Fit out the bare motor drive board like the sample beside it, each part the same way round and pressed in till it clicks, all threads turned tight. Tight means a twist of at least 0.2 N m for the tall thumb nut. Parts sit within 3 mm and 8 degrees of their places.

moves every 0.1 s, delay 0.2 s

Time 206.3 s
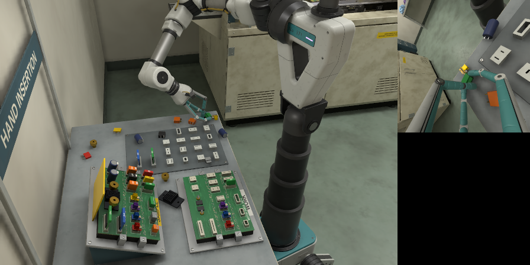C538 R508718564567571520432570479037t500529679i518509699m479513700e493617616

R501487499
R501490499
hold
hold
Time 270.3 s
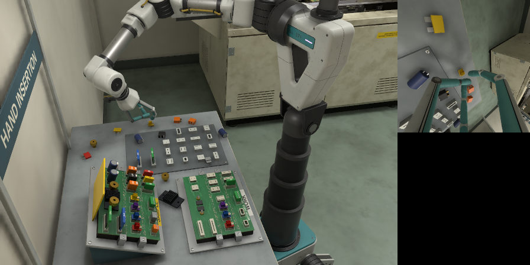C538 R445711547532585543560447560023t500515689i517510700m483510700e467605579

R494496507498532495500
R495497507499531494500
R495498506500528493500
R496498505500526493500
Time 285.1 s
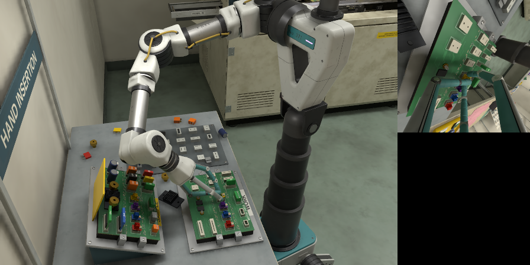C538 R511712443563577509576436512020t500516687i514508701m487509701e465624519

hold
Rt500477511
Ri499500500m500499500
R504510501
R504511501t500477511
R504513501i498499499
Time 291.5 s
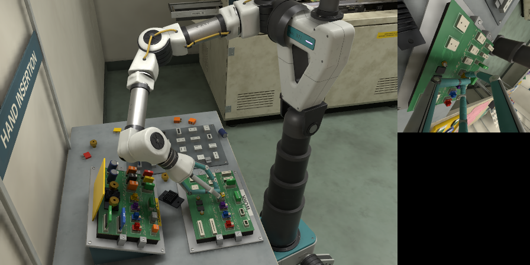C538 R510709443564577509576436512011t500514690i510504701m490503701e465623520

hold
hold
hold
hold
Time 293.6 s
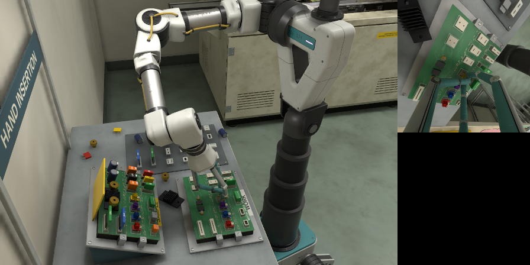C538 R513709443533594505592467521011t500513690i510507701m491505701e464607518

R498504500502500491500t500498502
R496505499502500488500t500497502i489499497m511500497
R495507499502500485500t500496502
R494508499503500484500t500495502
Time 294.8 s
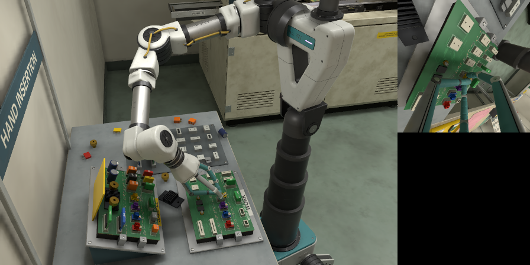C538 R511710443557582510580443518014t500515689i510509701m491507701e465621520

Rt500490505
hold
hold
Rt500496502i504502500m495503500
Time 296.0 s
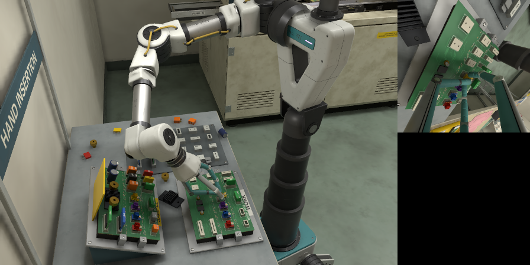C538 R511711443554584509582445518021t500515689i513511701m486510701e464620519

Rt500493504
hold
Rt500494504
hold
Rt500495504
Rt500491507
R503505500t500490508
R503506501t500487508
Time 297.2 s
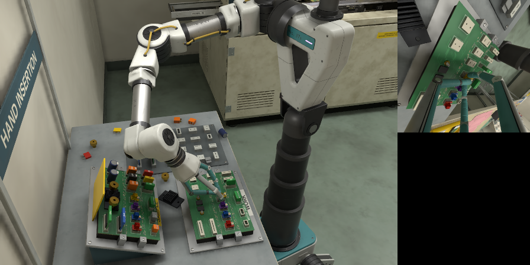C538 R510711443554583509581445519020t500516690i512511701m486510701e464620519

Rt500477510
Rt500476510
Rt500475510
Rt500475511
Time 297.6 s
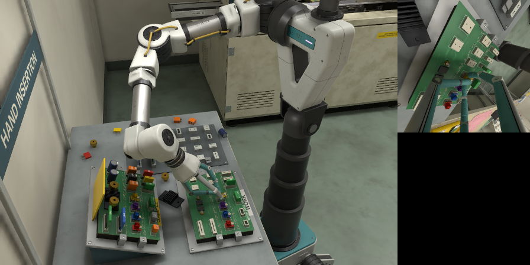C538 R510711443555583509581445519020t500516689i512511701m486510701e465620519

R503511501t500475511
R503513502t500476510
hold
Rt500476511
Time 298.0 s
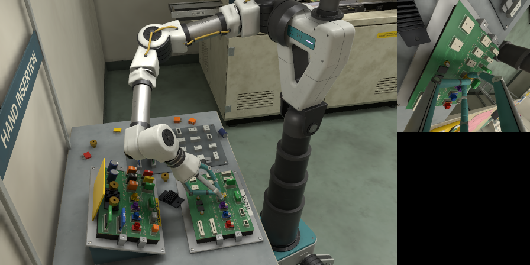C538 R510711443555583509581445519020t500515689i512511701m486510701e465620519

Rt500477511
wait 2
R504511502
R504513501
R504514501t500477511
R504515501i500499500
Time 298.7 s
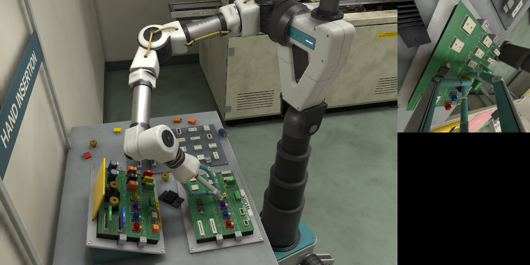C538 R510712443555583509581444519021t500517687i512511701m486510701e465621519

Rt500477511
Ri499498500
Rt500477512i498497500
Rt500477512i496496500
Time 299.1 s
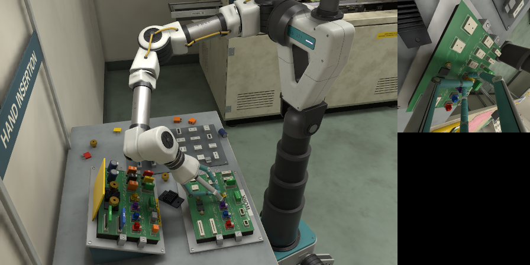C538 R510712443555583509581444519023t500520684i513511701m486510701e465621519

Rt500477512i494496499
Ri493497498
R504512502
R504515502
R504517502t500493508i498501499
R504518502m501499500
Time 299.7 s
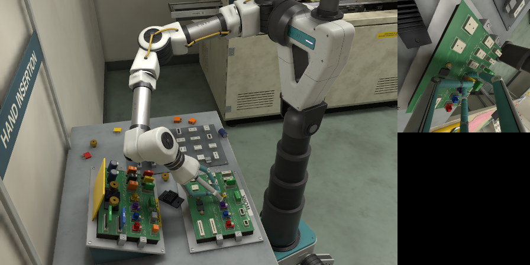C538 R510713443555583509581444518023t500520683i513510702m486510701e465622519

R505518502i496499498m500497500
Rt500482512i494496498m499492500
R507515503t500477513i492492497m498487499
R501499499500500500500i489489497m497482499
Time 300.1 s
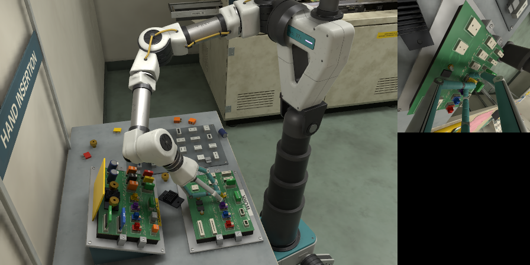C538 R509714442555583509581444519031t500527680i514514701m488514701e465623519

R501500499t500477513i487486497m497480499
Rt500477513i486487497m497480499
Rt500476512i486491497m500492499
Rt500479511i485495496m502503500
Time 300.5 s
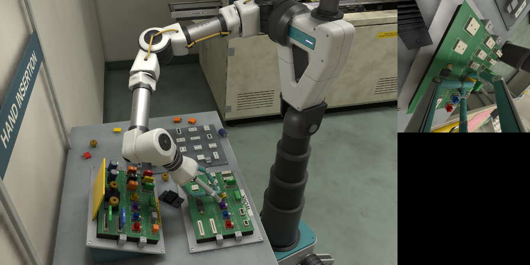C538 R510713443557582509580443519021t500520684i513508701m485503701e465623519

Rt500487508i485499495m504513500
R503507499500500502500t500508499i485501494m504519501
R506513499500500503500t500514496i488503495m503520500
R510518500500500504500t500517493i489502495m506518499
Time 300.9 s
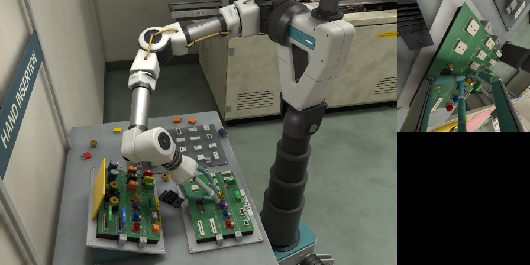C538 R509713443556582509580443519009t500497696i512509702m486504701e465623519

R510517500t500509495i490499496m507507499
Rt500510494i491494500m508491499
hold
hold
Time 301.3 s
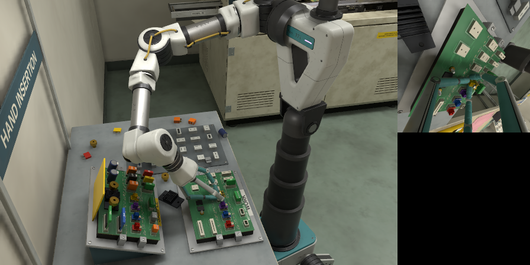C538 R508715443554584509582445519028t500511691i511517697m486527701e465623519

Rt500502500i499487504
Rt500503500i499480503
R511505501500500502500t500504500i500478503
R510494501t500507498
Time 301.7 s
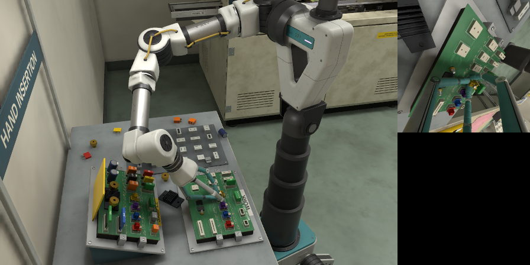C538 R508715443554584509581445519027t500511691i511516698m485524703e465623519

R510490500t500510496i500478502m507492498
R509492500t500516492i501479502m505491499
Rt500509495i500502499m501493500
Rt500501498i499512497m500494500
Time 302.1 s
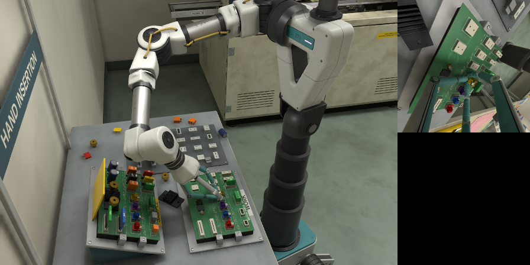C538 R509713443553584510582446518012t500505696i513507703m490515701e465621519

Ri500522497m500497500
Ri499520496
Ri500502500
Ri500491501
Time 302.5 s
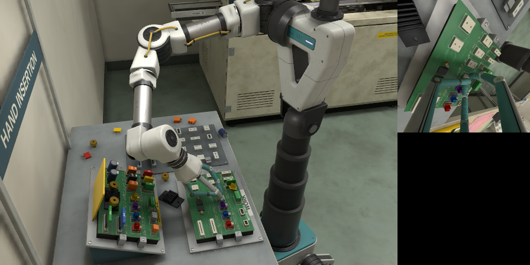C538 R511712443553584509582446519020t500514690i513518700m490509702e465620519

Ri500487502
hold
hold
hold
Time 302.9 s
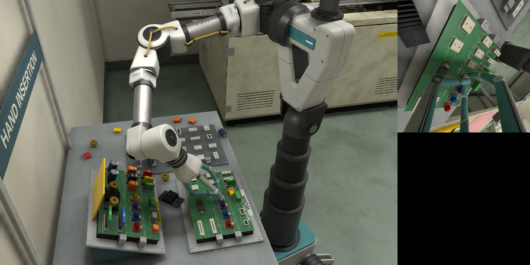C538 R511712443553584509582446519017t500514690i513512701m490509702e464620520

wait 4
Ri494493499m506493497
Rm507490496
Ri494494499m506488496
Ri494494498m506488496
Ri492492497m507490496
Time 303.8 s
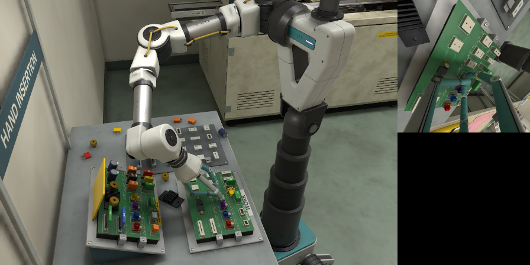C538 R511712443553584509582446519012t500514690i509506701m491505701e464620520

R500501500i491492496
Rm509495497
Rm510498497
Ri491493496m511501498
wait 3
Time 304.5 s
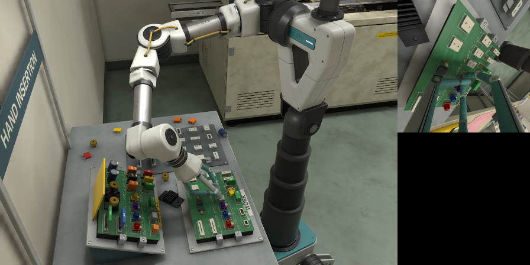C538 R511712443553584509582446519009t500514690i509504701m492503700e464620520

R501499500
R501497500
R501494500
R501492499i498501500m498500500
Ri498504500
Ri500504501
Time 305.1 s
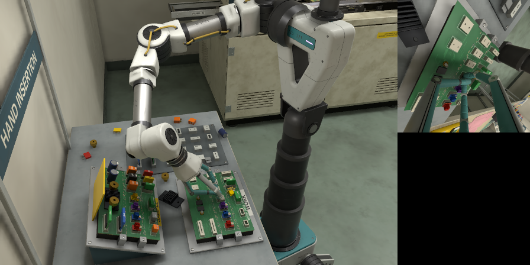C538 R511711443553584509582446519005t500514690i507502699m496504699e464620520

Ri500501500
Rm501499500
Ri504502499m496502499
hold
Ri505503500m495503499
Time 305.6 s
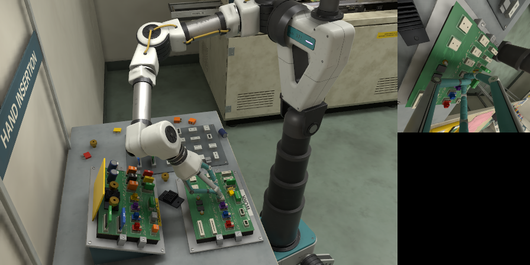C538 R511710443553584509582446519006t500514690i505503699m493504700e464619520

Ri506504501m494504501
Ri507504501m493504501
Ri507504501
Ri504502500
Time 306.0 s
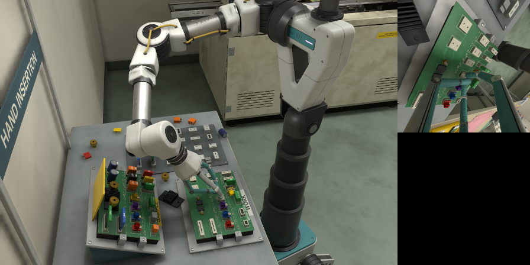C538 R511710443553584509582446519014t500514690i511506699m488507699e464619520

hold
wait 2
R500495499
R499491499
R497487499
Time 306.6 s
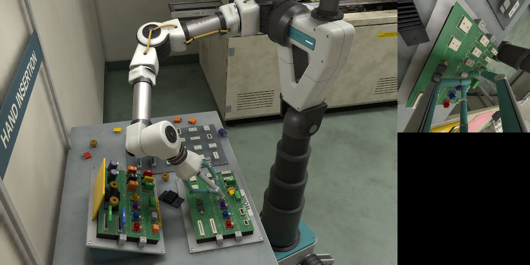C538 R511710443553584509582446519023t500514690i517510699m483510700e464619520

R497486499
R496486499
R497486499
R498490499
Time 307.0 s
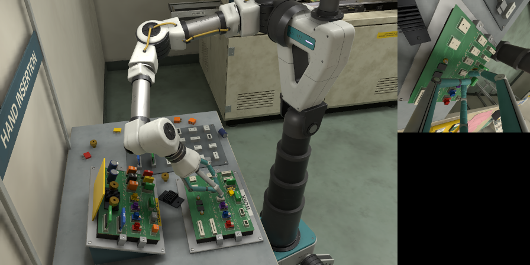C538 R510706443553584509582446519023t500514690i517510699m483510700e464617521

hold
hold
R501498499
hold
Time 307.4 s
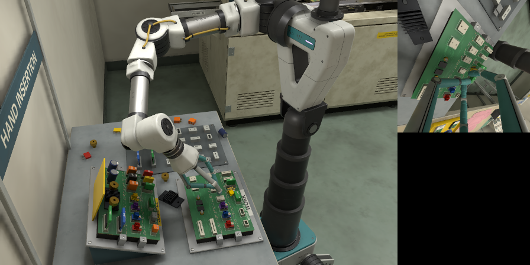C538 R509703443553584509582446519023t500514690i517510699m483510700e463615521

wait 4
R507490502500497502500
R516482504500493504500
R533486509500485509500
R548498513500477513500
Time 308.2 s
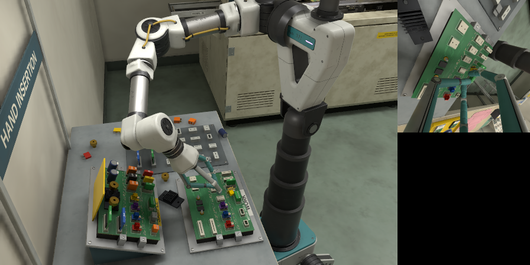C538 R509703443553585509582447519023t500514690i517510699m483510700e463615521

R559509516501472515500
R563513517503469515500
R560514517504470513500
R553514515505473511500
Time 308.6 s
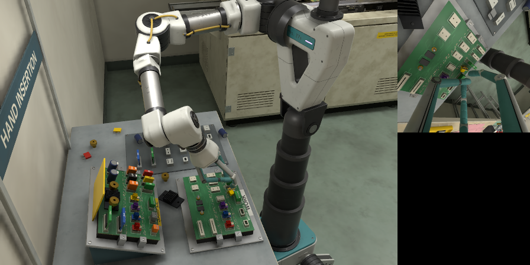C538 R518700446542589517583455533023t500514690i517510699m483510700e465608514

R538519512504481507500
R523523507503489504500
R511519504501495502500
hold
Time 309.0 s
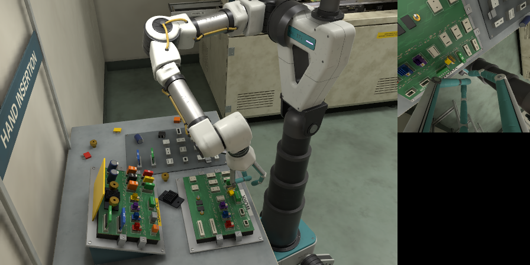C538 R535705453521593531574464557023t500514690i517510699m483510700e473606496

hold
hold
R501500499
hold
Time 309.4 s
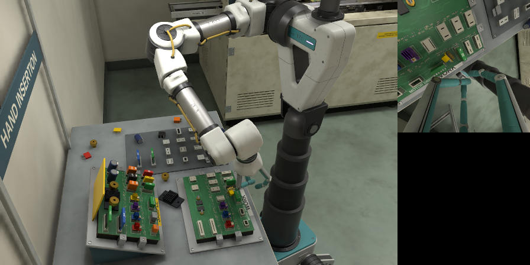C538 R538711454517593533571465561023t500514690i517510699m483510700e475608493

hold
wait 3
R500494499499505502500
R498489499498510505500
R495487498497517508500e497478505
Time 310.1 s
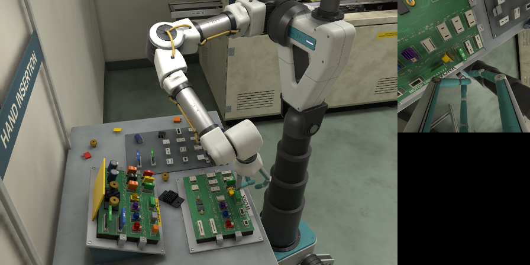C538 R538711454517593533571465561023t500514690i517510699m483510700e475608493

R494488498496522511500e497474505
R493490497495527512500e497475508
R492491497494530513500
R491491497494531512500
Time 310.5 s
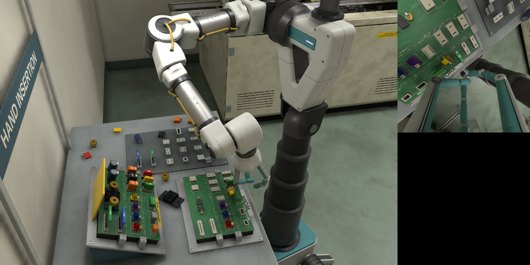C538 R537708453515595528582472551023t500514690i517510699m483510700e474603495

R491491497493531512500
R492492497493531510500
R493492497493529509500
R493493497493527507500
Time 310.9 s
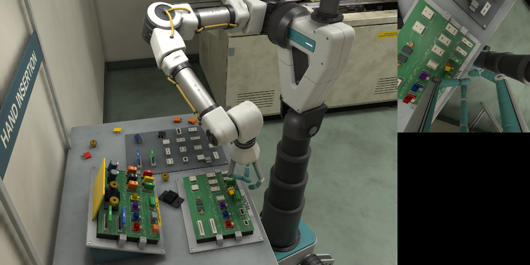C538 R533706452509598518597487522023t500514690i517510699m483510700e473595498

R493493498493525506500
R494494498494522505500
R495495498494519505500
R497498498495516504500
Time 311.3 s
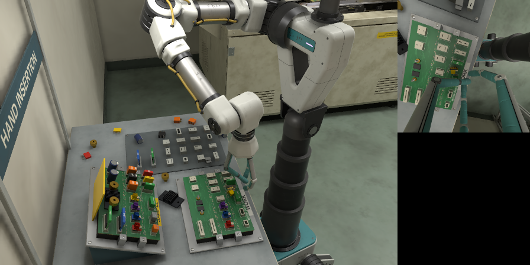C538 R530704450504600507600497492023t500514690i517510699m483510700e473589500

R498501498496512503500
R500502499498508501500
R500501499
hold
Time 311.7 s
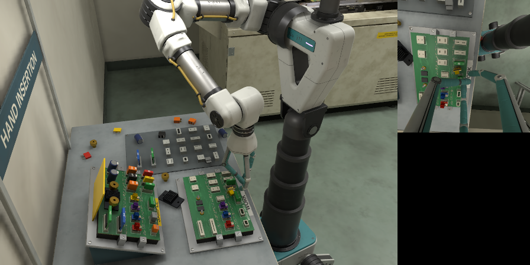C538 R528703449500600501596500473023t500514690i517510699m483510700e473585502

hold
hold
Rt500486510i496497468m505497468
Ri495497448m505497448
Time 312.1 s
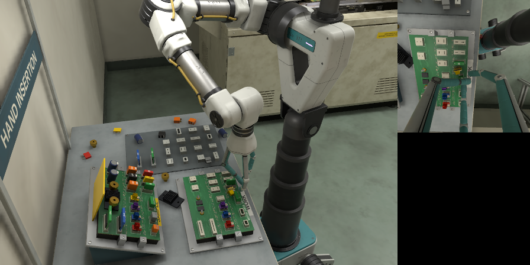C538 R528703449500600500595500470023t500514690i517510699m483510700e473585502

Ri500500455m500500455
Ri503502482m501500477
Ri503502494m497502494
hold
